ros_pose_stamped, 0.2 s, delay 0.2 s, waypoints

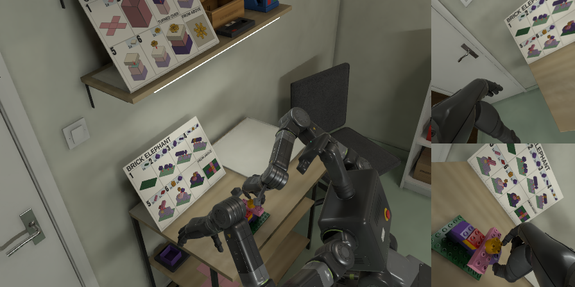R 462 49 875, -5 -25 -97, 98 -20 0, 26, tips 15 18 124, 15 74 125, 7 44 65, -10 41 57, -22 41 52. L 500 412 1015, 0 0 -100, -100 0 0, 96, tips 15 12 123, 21 -106 124, 4 -106 125, -13 -107 122, -28 -104 102. Base. Camera 78 1090 2001, 36 -71 -61, -91 -41 -7
right_pose: {position: {x: 0.4621, y: 0.0491, z: 0.8752}, orientation: {x: 0.767, y: 0.629, z: -0.101, w: 0.082}}
right_gripper: {position: 0.0260}
right_thumb: {thumb_x: 0.0147, thumb_y: 0.0179, thumb_z: 0.1241}
right_index: {index_x: 0.0147, index_y: 0.0739, index_z: 0.1254}
right_middle: {middle_x: 0.0068, middle_y: 0.0439, middle_z: 0.0650}
right_ring: {ring_x: -0.0102, ring_y: 0.0413, ring_z: 0.0574}
right_little: {little_x: -0.0220, little_y: 0.0415, little_z: 0.0522}
left_pose: {position: {x: 0.4998, y: 0.4117, z: 1.0152}, orientation: {x: 0.707, y: -0.707, z: -0.001, w: 0.001}}
left_gripper: {position: 0.0960}
left_thumb: {thumb_x: 0.0150, thumb_y: 0.0120, thumb_z: 0.1231}
left_index: {index_x: 0.0211, index_y: -0.1057, index_z: 0.1242}
left_middle: {middle_x: 0.0040, middle_y: -0.1062, middle_z: 0.1253}
left_ring: {ring_x: -0.0126, ring_y: -0.1069, ring_z: 0.1215}
left_little: {little_x: -0.0281, little_y: -0.1044, little_z: 0.1022}
base: {forward: 0.0000, left: 0.0000, turn_left: 0.000}

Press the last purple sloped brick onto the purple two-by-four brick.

right_pose: {position: {x: 0.4663, y: 0.0400, z: 0.9203}, orientation: {x: 0.728, y: 0.676, z: -0.084, w: 0.076}}
right_gripper: {position: 0.0470}
right_thumb: {thumb_x: 0.0147, thumb_y: 0.0019, thumb_z: 0.1241}
right_index: {index_x: 0.0147, index_y: 0.0909, index_z: 0.1254}
right_middle: {middle_x: 0.0068, middle_y: 0.0430, middle_z: 0.0720}
right_ring: {ring_x: -0.0102, ring_y: 0.0403, ring_z: 0.0614}
right_little: {little_x: -0.0210, little_y: 0.0385, little_z: 0.0562}
left_pose: {position: {x: 0.4996, y: 0.4111, z: 1.0152}, orientation: {x: 0.707, y: -0.707, z: -0.001, w: 0.000}}
base: {forward: 0.0002, left: 0.0002, turn_left: 0.000}
